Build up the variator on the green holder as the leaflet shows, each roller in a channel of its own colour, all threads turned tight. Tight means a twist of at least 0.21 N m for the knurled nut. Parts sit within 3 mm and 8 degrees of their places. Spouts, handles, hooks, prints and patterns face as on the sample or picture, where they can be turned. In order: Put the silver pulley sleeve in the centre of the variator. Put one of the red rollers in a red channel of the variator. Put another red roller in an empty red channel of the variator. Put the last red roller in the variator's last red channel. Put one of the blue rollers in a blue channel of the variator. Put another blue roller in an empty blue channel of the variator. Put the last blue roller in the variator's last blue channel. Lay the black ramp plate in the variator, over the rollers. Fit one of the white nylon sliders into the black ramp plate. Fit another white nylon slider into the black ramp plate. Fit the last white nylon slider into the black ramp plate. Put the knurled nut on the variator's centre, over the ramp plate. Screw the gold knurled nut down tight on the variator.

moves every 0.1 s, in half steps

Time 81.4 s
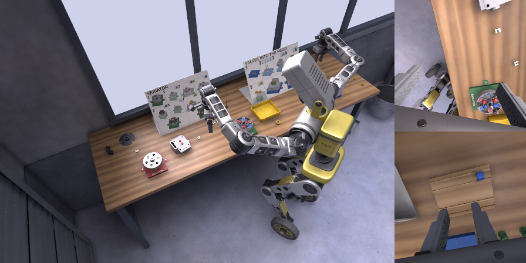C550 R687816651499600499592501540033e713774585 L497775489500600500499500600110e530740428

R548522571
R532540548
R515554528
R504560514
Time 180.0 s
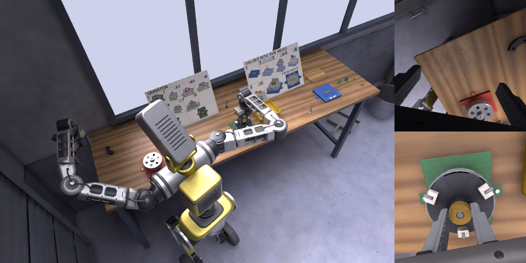C550 R547826533500600500587500549030e580771469 L337775450500600500521500598110e356740383

R500500500500518500500
R500500500500512500500
R500500500500510500500
R500500500500510500500e500504500
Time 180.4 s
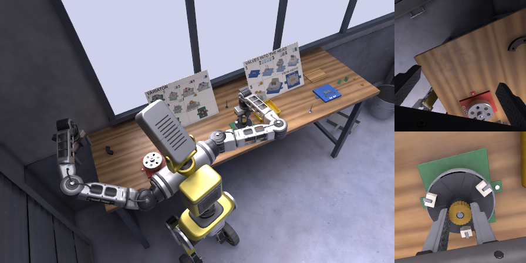C550 R547826533500600500591500541030e580770469 L337775450500600500521500598110e356740383

R500500500500512500500e499508503
R500500500500514500500
R500500500500516500500
R500500500499518498500
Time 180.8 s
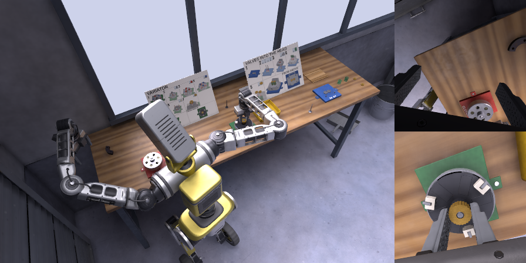C550 R547826533500600500595500530030e580771469 L337775450500600500521500598110e356740383

R500500500499520498500
R500500500500520500500
R500500500502522499500
R500500500502534499500
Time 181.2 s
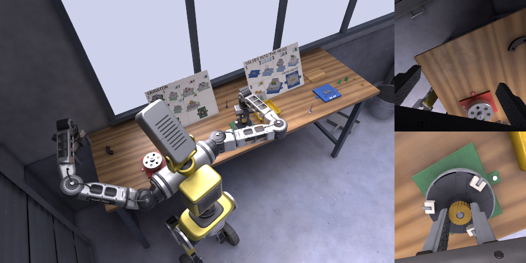C550 R547826533500600500599500517030e580771469 L337775450500600500521500598110e356740383

R500500500500548500500e500502500
R500500500500554500500
R500500500500554500500
R500500500500542500500
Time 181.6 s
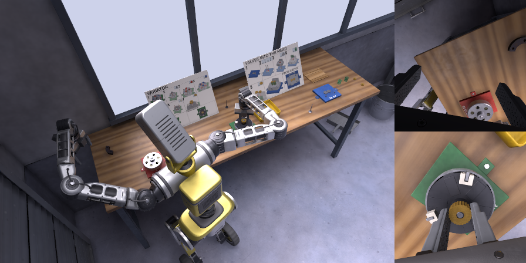C550 R547826533500600500597500475030e580770469 L337775450500600500521500598110e356740383

R500500500500526500500
R500500500500520500500e499508503
R500500500500518500500
R500500500500518500500
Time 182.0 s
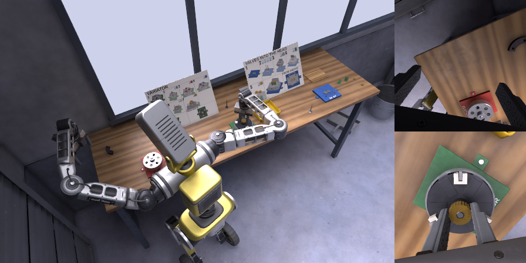C550 R547826533500600500592500461030e580771469 L337775450500600500521500598110e356740383

R500500500499518498500
R500500500499516498500
R500500500500512500500
R500500500500512500500
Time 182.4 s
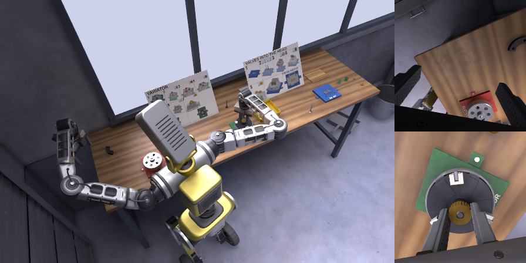C550 R547826533500600500587500451030e580771469 L337775450500600500521500598110e356740383

R500500500500512500500
R500500500500512500500
R500500500500510500500
hold
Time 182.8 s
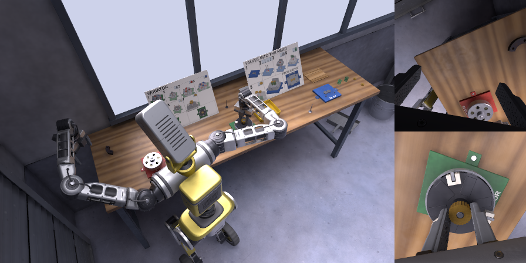C550 R547826533500600500583500445030e580770469 L337775450500600500521500598110e356740383

hold
R500500500500512500500
R500500500499526498500
R500500500499536498500
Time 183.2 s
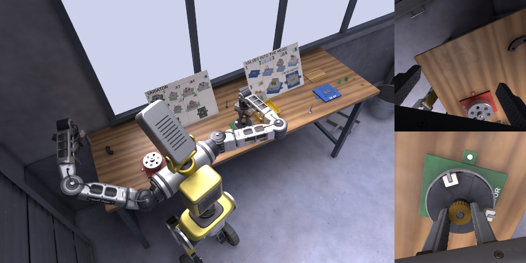C550 R547826533500600500576500435031e580770469 L337775450500600500521500598110e356740383

R500500500500542500500e500502500
R500500500500540500500
R500500500500534500500
R500500500500522500500
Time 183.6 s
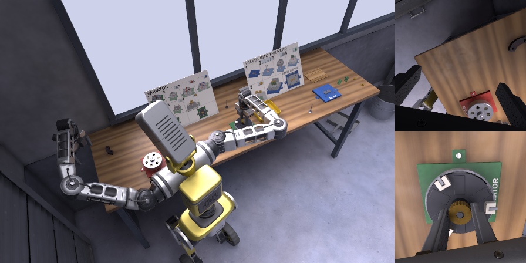C550 R547826533500600500557500418031e580770469 L337775450500600500521500598110e356740383

hold
hold
R500500500500502500510
R500498500500500500514
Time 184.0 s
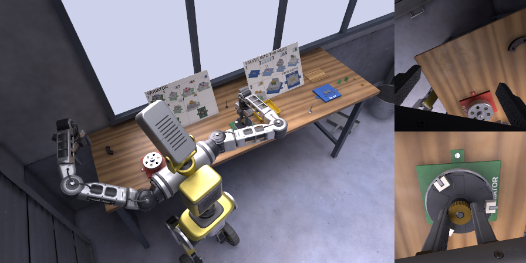C550 R547826533500600500556500417031e580770469 L337775450500600500521500598110e356740383

R500488500
R500476500500500500510
R500456500e499500503
R500438500500500500511e499500505
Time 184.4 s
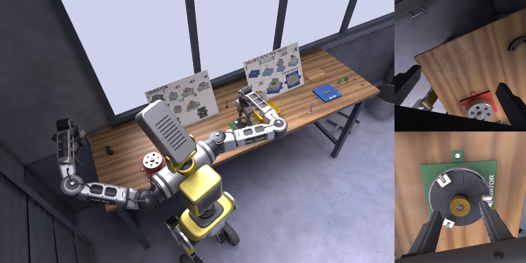C550 R547819533500600500556500417066e579769469 L337775450500600500521500598110e356740383

R500426500e498494508
R500424500499500498511e497472507
R500426500e495454503
R500432500500500500503e492452502
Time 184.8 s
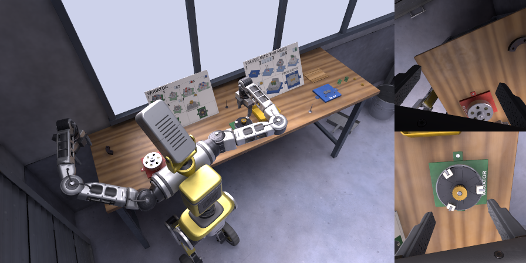C550 R547804533500600500556499417077e579764470 L337775450500600500521500598110e356740383

R500448500e493462500
R500466500e494474501
R500484500
hold
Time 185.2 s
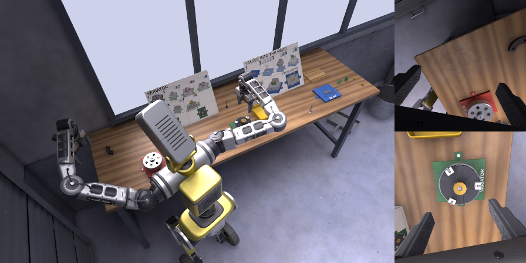C550 R547796533500600500556500417080e578758470 L337775450500600500521500598110e356740383

hold
hold
hold
hold
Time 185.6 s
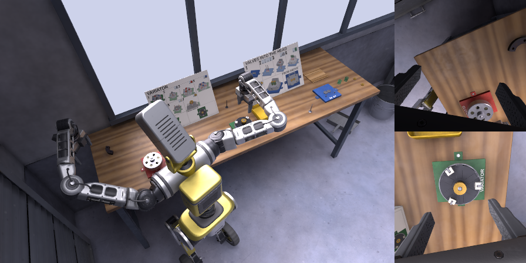C550 R547796533500600500556500417080e578758470 L337775450500600500521500598110e356740383

hold
hold
hold
hold
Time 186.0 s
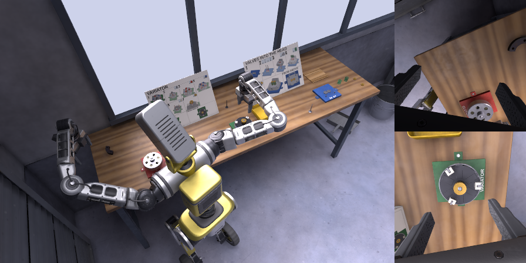C550 R547796533500600500556500417080e578758470 L337775450500600500521500598110e356740383

done
